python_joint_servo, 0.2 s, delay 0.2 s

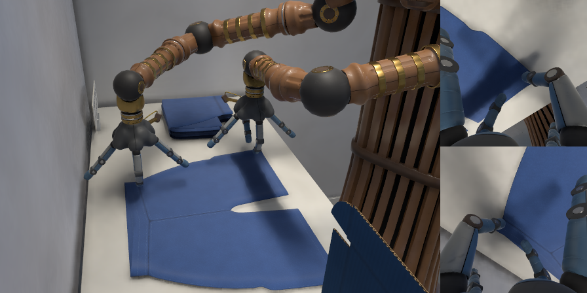R joints 69 74 -94 96 74 -88 -34, 658 -476 56, 0 0 -100, 48 88 0, 55, tips 0 -37 179, 144 0 160, 0 37 179, -144 0 159. L joints -29 79 -98 91 -101 82 3, 267 -376 57, 0 0 -100, -48 -88 0, 55, tips 0 38 179, 145 0 158, 0 -37 178, -145 0 158. Torso joints 300. Base. Camera 1194 454 740, -60 -64 -49, -73 68 1
right.servo_j([1.206, 1.296, -1.647, 1.673, 1.286, -1.527, -0.589])
right.gripper.move(0.055)
right.move_thumb(0.000, -0.037, 0.179)
right.move_index(0.144, 0.000, 0.160)
right.move_middle(0.000, 0.037, 0.179)
right.move_ring(-0.144, 0.000, 0.159)
left.servo_j([-0.502, 1.381, -1.717, 1.597, -1.766, 1.432, 0.060])
left.gripper.move(0.055)
left.move_thumb(0.000, 0.038, 0.179)
left.move_index(0.145, 0.000, 0.158)
left.move_middle(0.000, -0.037, 0.178)
left.move_ring(-0.145, 0.000, 0.158)
torso.move(0.300)
base.move(0.000, 0.000, 0.000)

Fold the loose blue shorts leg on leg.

right.servo_j([1.202, 1.287, -1.652, 1.664, 1.276, -1.521, -0.586])
right.gripper.move(0.056)
right.move_thumb(0.000, -0.038, 0.179)
right.move_index(0.147, 0.000, 0.157)
right.move_middle(0.000, 0.038, 0.178)
right.move_ring(-0.146, 0.000, 0.157)
left.servo_j([-0.514, 1.373, -1.724, 1.585, -1.774, 1.423, 0.051])
left.gripper.move(0.056)
left.move_index(0.146, 0.000, 0.158)
left.move_middle(0.000, -0.038, 0.179)
left.move_ring(-0.146, 0.000, 0.158)
